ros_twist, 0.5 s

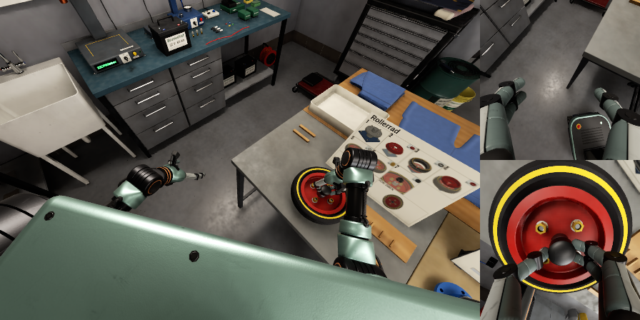R 460 -263 113, 0 0 -100, 14 -99 0, 31, tips 0 -23 144, 12 25 146, -12 25 146. L 402 300 151, 60 -11 -79, -18 -98 0, 107, tips 0 63 145, 12 -61 147, -12 -62 147. Base. Camera 118 16 797, 50 12 -86, 23 -97 0

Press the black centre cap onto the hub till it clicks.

right_twist: {linear: {x: 0.000, y: 0.005, z: -0.020}, angular: {x: -0.06, y: -0.01, z: 0.00}}
right_gripper: {position: 0.017}
right_thumb: {thumb_x: 0.000, thumb_y: 0.000, thumb_z: 0.000}
right_index: {index_x: 0.000, index_y: 0.000, index_z: 0.000}
right_middle: {middle_x: 0.000, middle_y: 0.000, middle_z: 0.000}
left_twist: {linear: {x: 0.000, y: 0.000, z: 0.000}, angular: {x: 0.00, y: 0.00, z: 0.00}}
left_gripper: {position: 0.107}
left_thumb: {thumb_x: 0.000, thumb_y: 0.000, thumb_z: 0.000}
left_index: {index_x: 0.000, index_y: 0.000, index_z: 0.000}
left_middle: {middle_x: 0.000, middle_y: 0.000, middle_z: 0.000}
cmd_vel: {linear: {x: 0.000, y: 0.000}, angular: {z: 0.000}}
